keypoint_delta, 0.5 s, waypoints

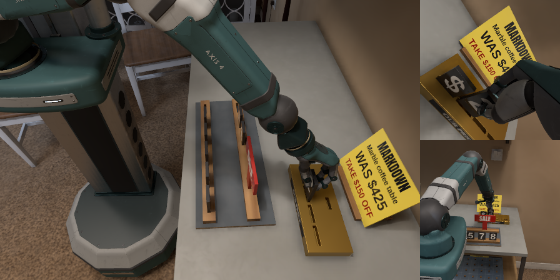R 229 578 338, 0 97 -24, 100 1 4, 3, tips 16 37 125, 21 56 125, 5 55 126. Base. Camera 663, -3 77 64, 100 4 0

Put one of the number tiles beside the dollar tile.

R500510500504500500496500500t500509497i499494498m500496498 B499500500
